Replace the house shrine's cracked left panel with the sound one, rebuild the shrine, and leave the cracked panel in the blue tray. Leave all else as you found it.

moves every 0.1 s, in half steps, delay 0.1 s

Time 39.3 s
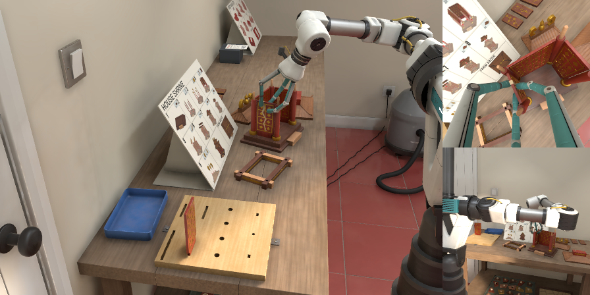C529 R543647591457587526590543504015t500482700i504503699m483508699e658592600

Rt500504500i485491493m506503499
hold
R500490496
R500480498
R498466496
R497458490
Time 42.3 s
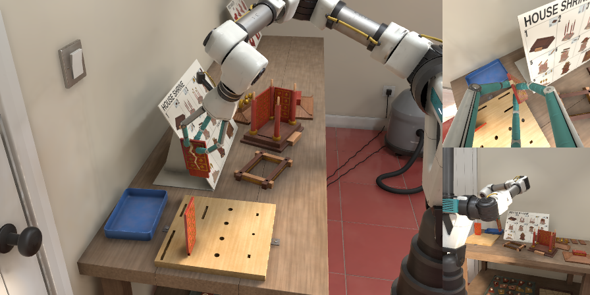C529 R481634501456583534587529539015t500482701i504503699m483509700e558553549

R370500468508488501500
R370502468508488501500
R374504470508490501500
R380508471508490501500
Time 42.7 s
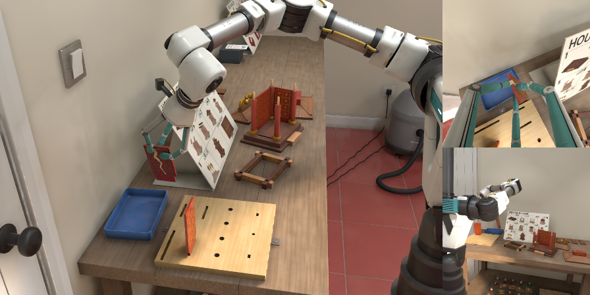C529 R458635495456582535585526546015t500482701i504503699m483509700e550558534

R408518475508490501500
R441526483
R474526494504494502500
hold
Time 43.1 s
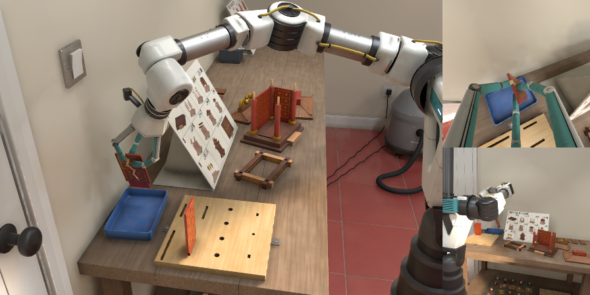C529 R445640492455582536583524550015t500482701i504503699m483509700e545565523

R500504500
hold
hold
R500508496
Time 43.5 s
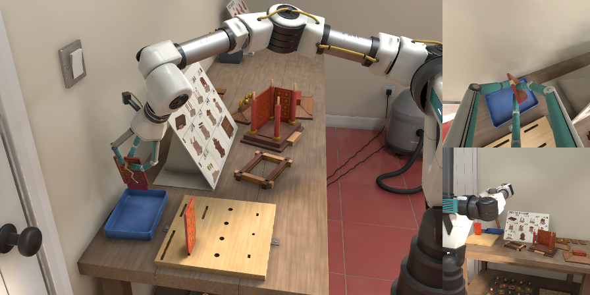C529 R445641492454581536582524551015t500482701i504503699m483509700e545565524

R500522498
R502540502
R503550510
R504544520
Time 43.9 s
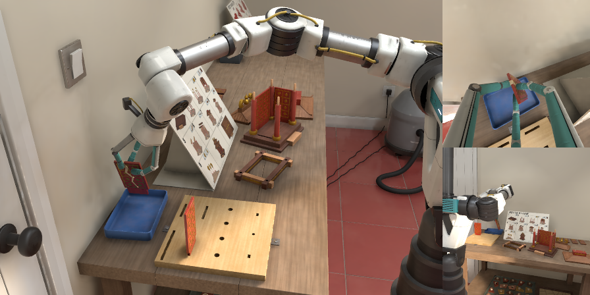C529 R445647493454581536582524551015t500482701i504503699m483509700e544568524

R506532527
R506518529
R506512525
R505504516
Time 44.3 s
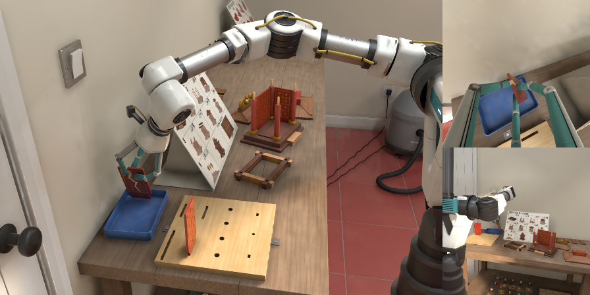C529 R445651498454581536582524551015t500482701i504503699m483509700e545570528

hold
hold
R502496498
hold
Rt500491500i511506500m497502500
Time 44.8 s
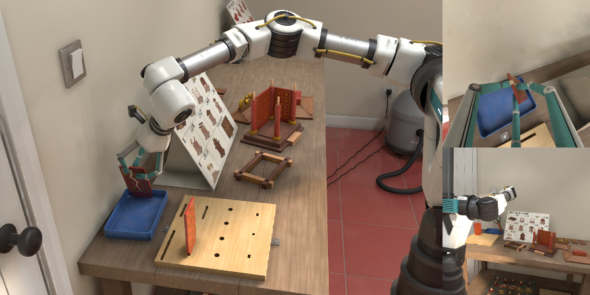C529 R445652499454581536582524551015t500482701i504503699m483509700e545570529

Rt500488499i509505499m496503500
Rt500489499i508505498m494503500
Rt500497500i512507500m498500500
Rt500504501i515508502m501499500
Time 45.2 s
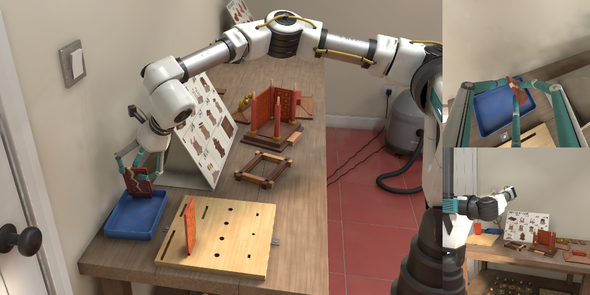C529 R445652499454581536582524551035t500470700i515509697m478511700e545570529

Ri516509502m503499500
Rt500504500i514508501
hold
hold
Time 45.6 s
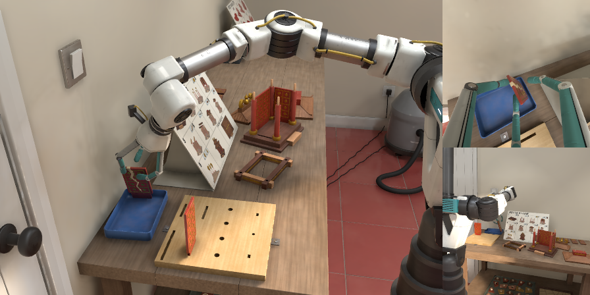C529 R445652499454581536582524551044t500476700i534520699m481510700e545570529

hold
hold
R501508486
R502518474
R501532460t500501500
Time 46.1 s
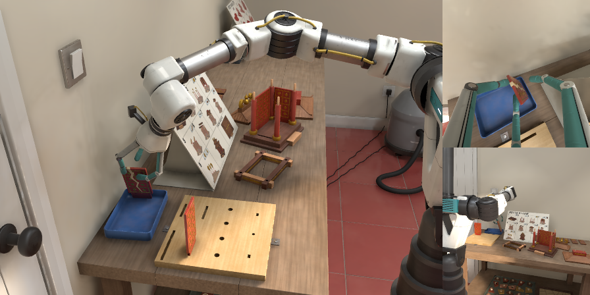C529 R445653498454581536582524551045t500476700i535520699m481510700e545571528

R500538452
R500546450
R498548448
R496550452
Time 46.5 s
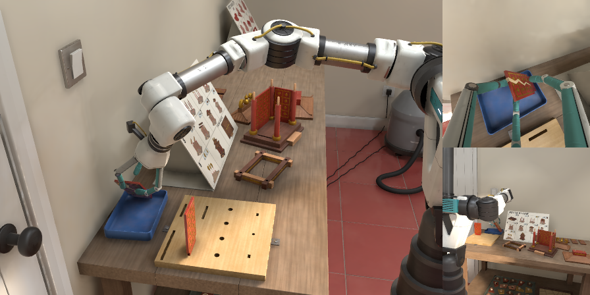C529 R445661490454581536583524551044t500477700i535520699m481510700e542576521

R495552456
R495552460
R497548462
R497538462
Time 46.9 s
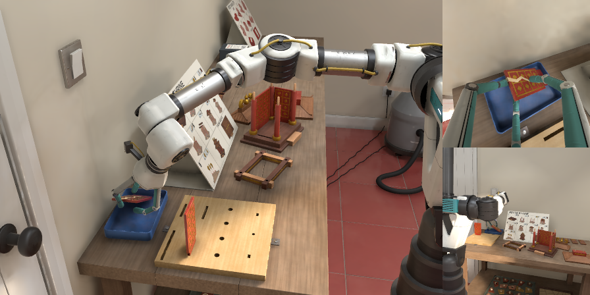C529 R444670482454581536583524551044t500477700i535520699m481510700e541583513

R499526462
R497510462
R497494460
R497468464
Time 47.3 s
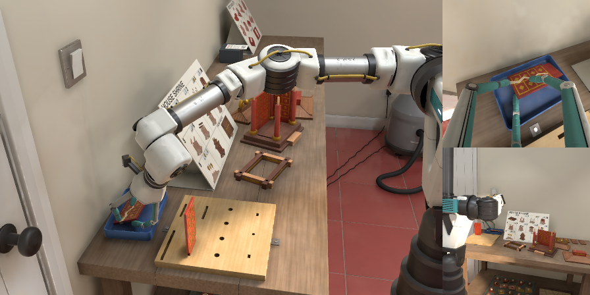C529 R443674476454581536583524551044t500477700i535520699m481511700e540586506

R498444472500500500500
R500418480496504498500i501501500
R505404486492508495500t500501499
R523408484487518491500
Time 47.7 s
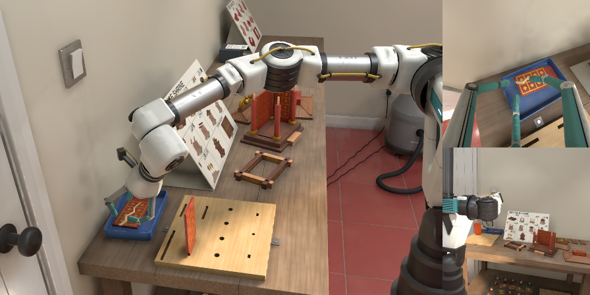C529 R443662472456582535584524549045t500477700i536521699m481511700e541581504

R544420477479526486500i501500500
R562436471475532484500
R571444467473534484500
R577448466473532484500
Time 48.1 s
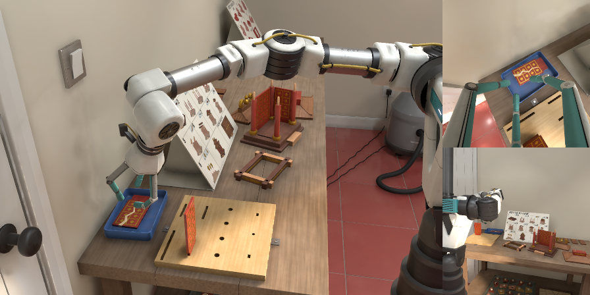C529 R452650467468590530592522531044t500478699i536521699m481511700e541575505

R577448466473532482500
R577448466473532482500
R577450466473534482500
R579452466473534482500
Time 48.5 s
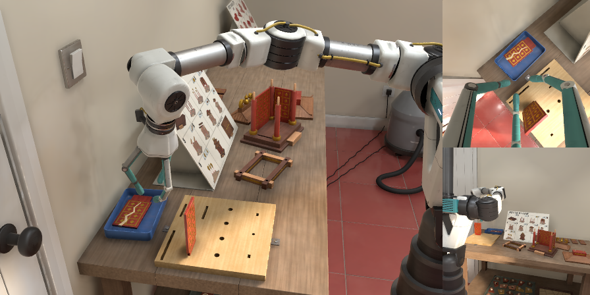C529 R466642461482596520598516509044t500478699i536521699m481511700e542571510

R579454466473534482500
R577458468475532482500e507490535
R571468469477530484500
R552490478481524487500
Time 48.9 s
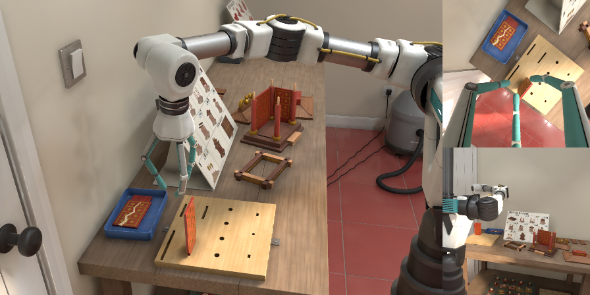C529 R480635455495600507599506488044t500478699i536521699m481511700e543568517

R531512486485518489500
R512518495
hold
R502500496
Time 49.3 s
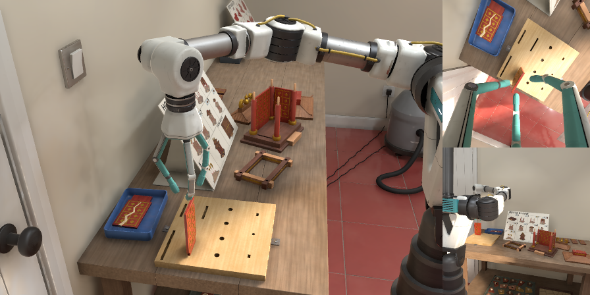C529 R484637453500600500598500480044t500478699i536521699m481511700e543571520

hold
hold
hold
hold
R502514498t500489500i492496500m490506500
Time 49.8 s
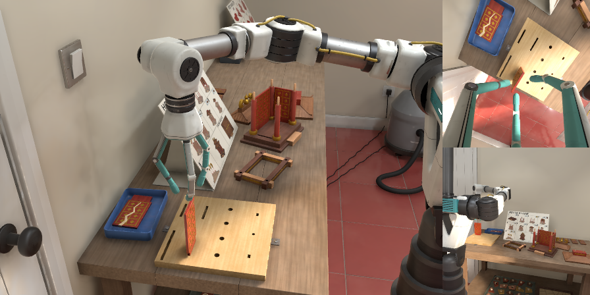C529 R484637453500600500598500480044t500478699i536521699m481511700e543571520

R504530496t500488500i493496500m489507500
R504550496i495497500
R504556496
R504552498
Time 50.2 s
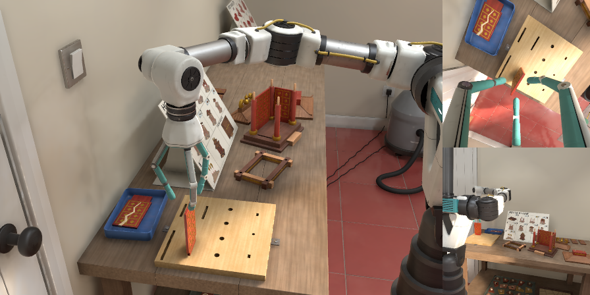C529 R485644453500600500598500480056t500466699i530517699m470517700e542575520

R502538498
R502522500
hold
hold
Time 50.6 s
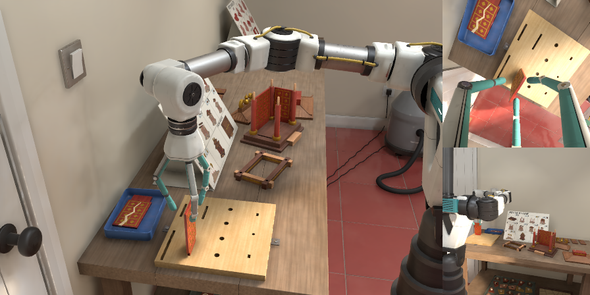C529 R485650453500600500598500480056t500466699i530517699m470517700e542578521

hold
R502498496t500513500i489494500m511494500
Rt500510502i488493500m513493500
Rt500510501i488493500m512493500
Rt500512500
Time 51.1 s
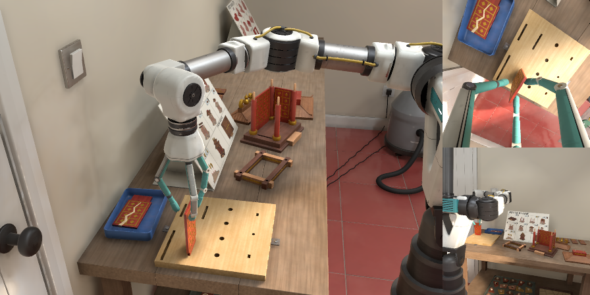C529 R485650453500600500598500480033t500476701i519511699m481511700e542578521

Rt500514499
Rt500514498
R502498498t500509498
hold
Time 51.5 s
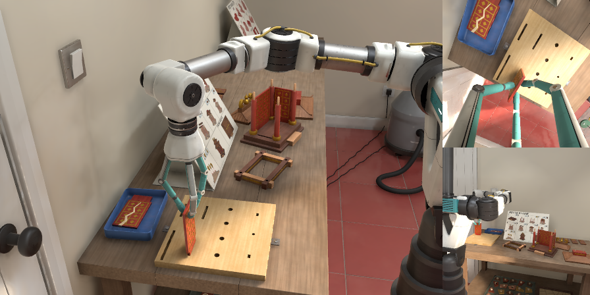C529 R485650453500600500598500480016t500492699i515509699m485509700e542578521

Rt500507498
Rt500509498i500498500m500498499
Rt500511498i500497500m500496499
Rt500510497i500495499m500494498
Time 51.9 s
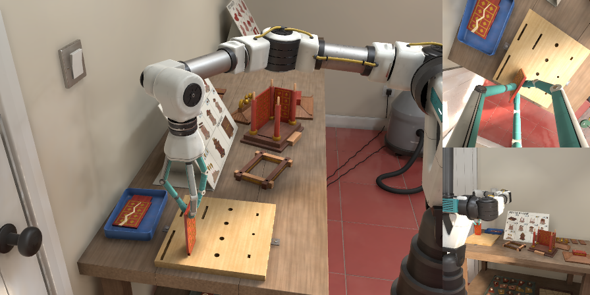C529 R485650453500600500598500480015t500496699i515511700m484511700e542578521

Rt500510496i500492499m501492498
R502496498t500509495i500490498m501490498
R500486498
R500474498
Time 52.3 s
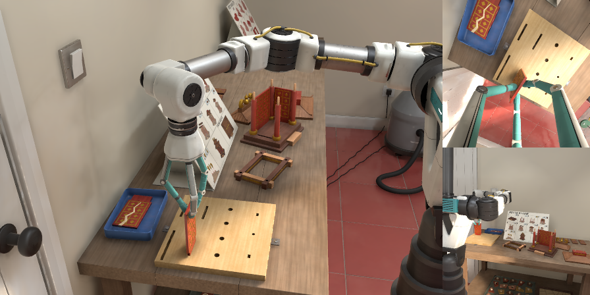C529 R485650453500600500598500480015t500495699i516510699m484510699e542577521

R500462498
R502456498
R504448502500496500500
R509444511500490500500
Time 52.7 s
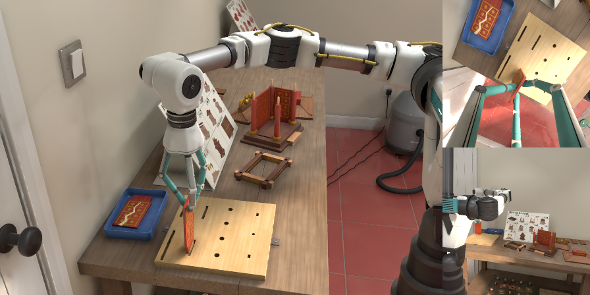C529 R485644453500600500598500480015t500495699i515509699m484509699e543574521

R521454544500482500500
R536472579500476500500
R546484608500472500500
R551488620500468500500
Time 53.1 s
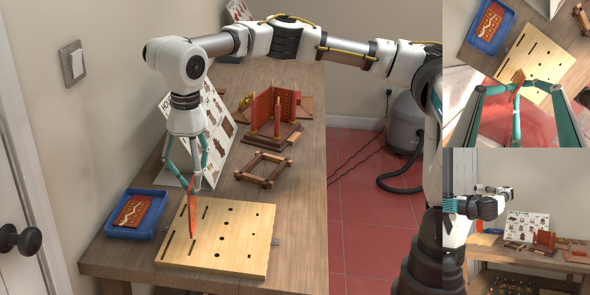C529 R488637462499600500600501491015t500495699i515509699m484509699e546571534

R553488622500468498500
R553490620502468498500
R551490620502468498500
R553490618502468498500
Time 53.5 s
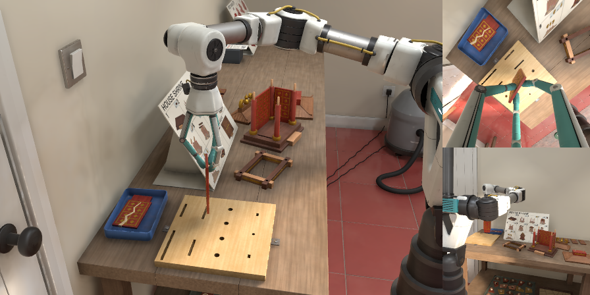C529 R497635483499600500600501510015t500495699i515509699m484509699e555571554

R553490620500468498500
R553490620500468498500
R551490620500468498500
R551488620502468498500
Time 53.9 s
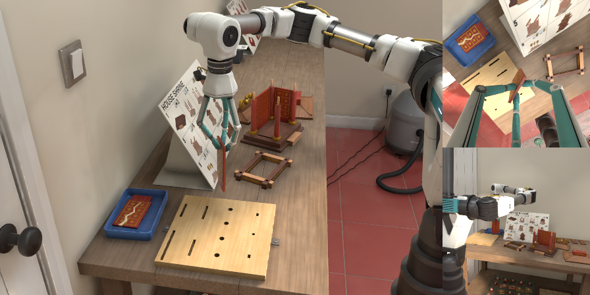C529 R506634505499600500596501529015t500495699i515509699m484509699e568573572

R553488620502468498500e586508579
R553490620500468498500e593506575
R553490620500468498500
R551490620500468498500
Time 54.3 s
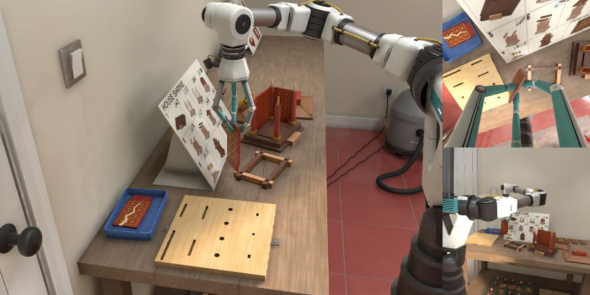C529 R515632527499600500588501547015t500495699i516509699m484509699e584574585

R551488620502466498500
R551488620502468500500
R553488620502468500500
R553488620500468500500
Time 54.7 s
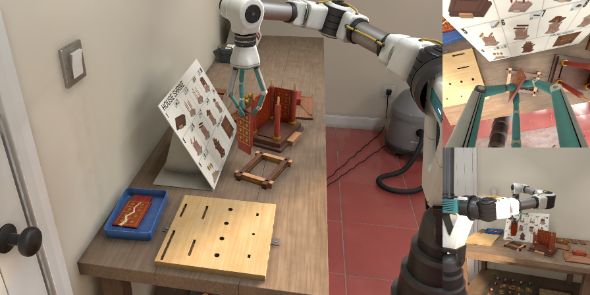C529 R523631548499600500577501564015t500495699i516509699m484509699e600577594

R553488620500468498500e592512533
R551490618500468498500e588510527
R548496610502470498500
R543506598502472500500
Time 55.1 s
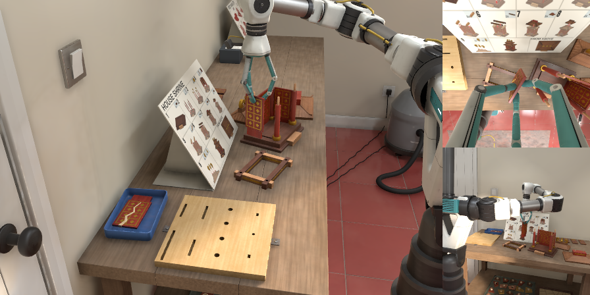C529 R532629570500600499563501577015t500495699i516509699m484509699e616579599

R529522564502478500500
R514534529500484500500
R504538504
R500534496
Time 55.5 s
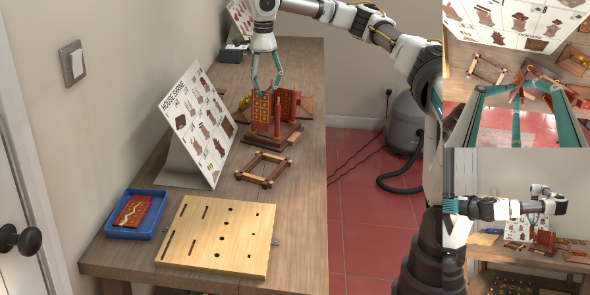C529 R537634581500600499553501585015t500495699i515509699m484509699e622581601

R502520496502500500500
hold
hold
R500498498
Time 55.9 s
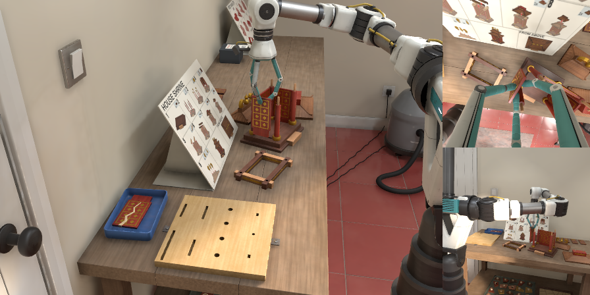C529 R537638581500600500552500585015t500495699i516509699m484509699e622582601

hold
R502498500
R508500507
R515502517502500502500
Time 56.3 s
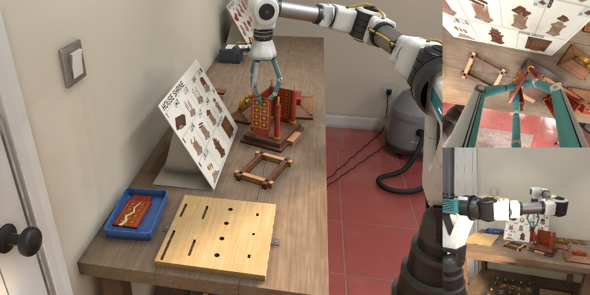C529 R537638581500600500553500585015t500495699i516509699m484509699e622582601

R520504526
R522502532502500502500
R520502530
R518504527
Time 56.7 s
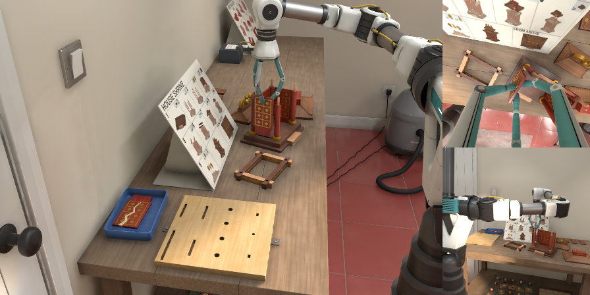C529 R540639587499600501553500585015t500495699i516509699m484509699e627583602

R513506517502500500500
R508510507
R504510500
R502510496
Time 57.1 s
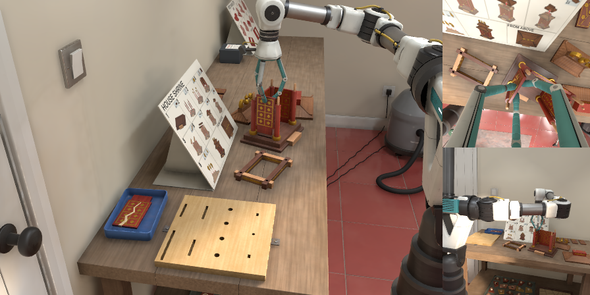C529 R542641589499600502553499585015t500495699i516509699m484509699e629584602

R502506498
hold
hold
hold
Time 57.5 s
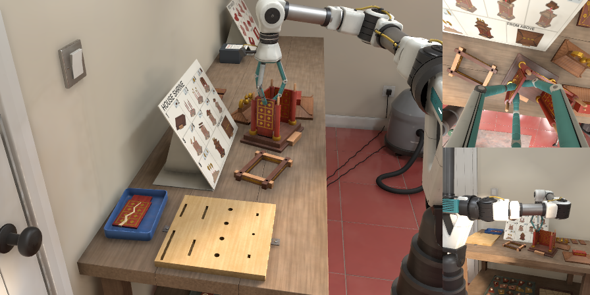C529 R542642589499600502553499585015t500495699i516509699m484509699e629584602

hold
hold
R500498496
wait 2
R500500498
R500504498
R500506498
R502508498
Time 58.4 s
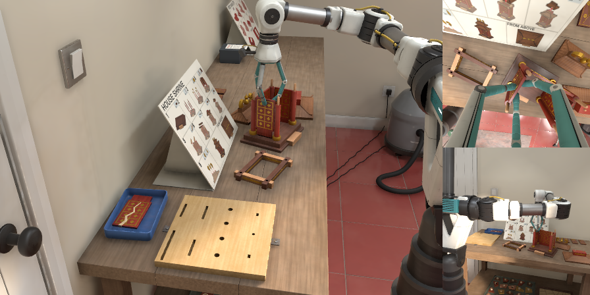C529 R541643589499600502553499585015t500495699i516509699m484509699e629584602

R502506496
R502508496
R502506496
R502506498
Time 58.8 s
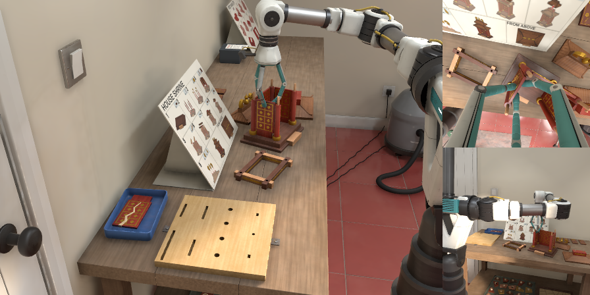C529 R541645589499600502553499585015t500495699i516509699m484509699e629585602

R502504498
hold
hold
hold
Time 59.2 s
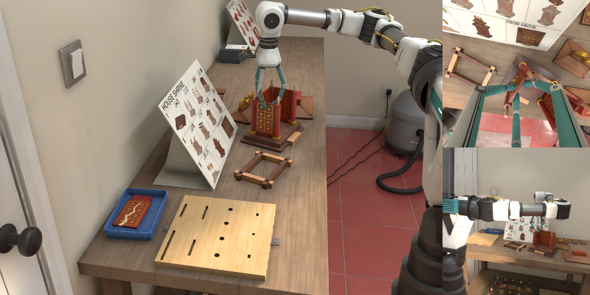C529 R542646589499600502553499585015t500495699i516509699m484509699e630585602

Rt500489500i512507500m488507500
Rt500483503i511507499m489507499
Rt500477505i511507499m489507499
Rt500477504i503502500m496503500
Rt500477503i499499501m501500501
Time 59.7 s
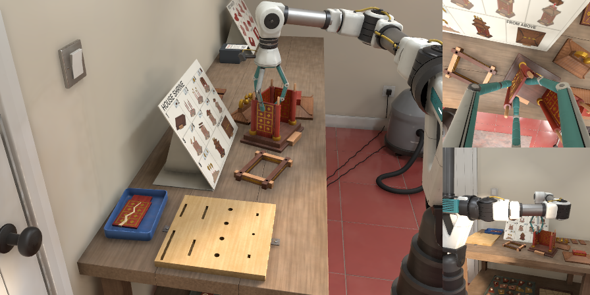C529 R542646589499600502553499585047t500473703i527516698m473516698e630585602

Rt500476501m503498501
Rt500476500
Rt500476498
Rt500476497
